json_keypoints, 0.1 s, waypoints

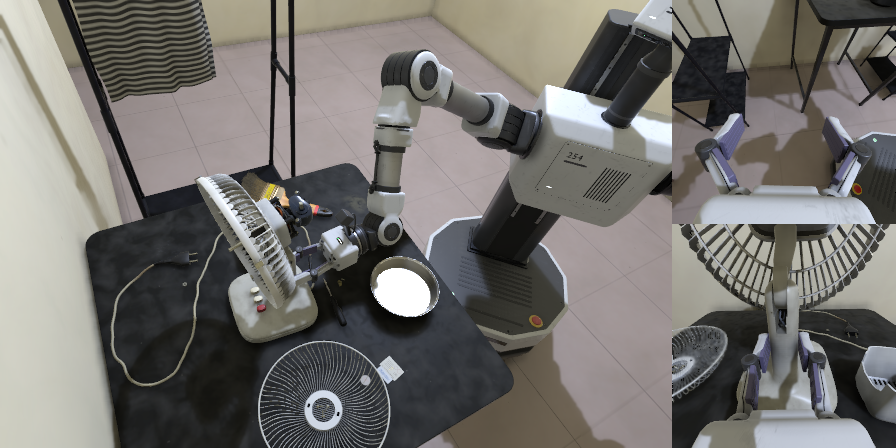R 651 -599 845, 75 -66 -7, -66 -75 0, 35. L 545 274 795, 51 -69 -51, -81 -58 -2, 96. Camera 1068 -445 1533, -63 -12 -77, -30 95 10
{"right": {"points": [560.7, -520.5, 853.9, 668.9, -578.7, 845.1, 632.3, -620.3, 845.0]}, "left": {"points": [483.8, 356.7, 856.5, 498.1, 239.9, 793.8, 592.2, 307.8, 796.2]}}

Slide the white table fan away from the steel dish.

{"right": {"points": [574.7, -534.6, 854.8, 680.5, -595.3, 845.9, 649.7, -630.8, 846.1]}, "left": {"points": [483.7, 356.8, 856.6, 498.0, 240.0, 794.0, 592.1, 307.8, 796.5]}}
